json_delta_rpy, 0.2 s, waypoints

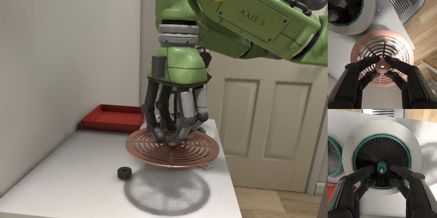R 467 -22 72, 0 0 -100, 0 100 0, 34, tips 18 -25 147, 18 25 147, -18 25 147, -18 -25 147. L 479 182 129, 0 0 -100, -71 71 0, 8, tips 19 11 145, 18 -12 145, -18 -11 144, -18 11 144. Base. Camera 515 586 298, -5 -96 -29, -100 3 5

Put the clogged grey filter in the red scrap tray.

{"right": {"position": {"x": -0.4, "y": 0.3, "z": 0.7}, "rotation": {"roll": 0.0, "pitch": -0.1, "yaw": 0.0}, "grip": 0.14, "thumb": {"thumb_x": 0.0, "thumb_y": 10.3, "thumb_z": 0.0}, "index": {"index_x": 0.0, "index_y": -8.1, "index_z": 0.0}, "middle": {"middle_x": 0.0, "middle_y": -8.1, "middle_z": 0.0}, "ring": {"ring_x": 0.0, "ring_y": 8.1, "ring_z": 0.0}}, "left": {"position": {"x": 0.1, "y": 0.1, "z": 0.2}, "grip": 0.00, "thumb": {"thumb_x": -1.0, "thumb_y": -8.4, "thumb_z": -3.7}, "index": {"index_x": 2.0, "index_y": 14.0, "index_z": -6.0}, "middle": {"middle_x": 2.0, "middle_y": 11.0, "middle_z": -5.0}, "ring": {"ring_x": 2.0, "ring_y": -13.0, "ring_z": -6.0}}, "base": {"forward": -0.1, "left": 0.1, "turn_left": 0.0}}
